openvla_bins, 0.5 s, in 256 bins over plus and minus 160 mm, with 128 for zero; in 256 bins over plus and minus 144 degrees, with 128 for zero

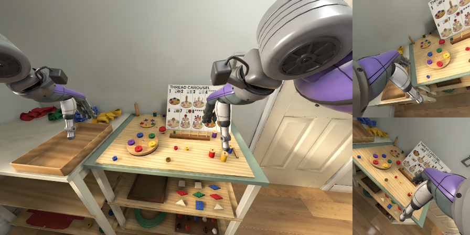R 101 34 311, 0 88 48, -15 -47 87, 96, tips 15 -12 123, 21 106 124, 4 106 125, -13 107 122. L -295 21 371, 0 88 48, 15 47 -87, 96, tips 15 12 123, 21 -106 124, 4 -106 125, -12 -107 122. Base. Head -8 29. Camera 459, 0 -88 -48

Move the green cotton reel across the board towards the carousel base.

128 128 128 128 128 128 255 128 128 128 128 128 128 128 128 128 128 128 128 128 128 128 128 128 128 255 128 128 128 128 128 128 128 128 128 128 128 128 205 157 123 128 128
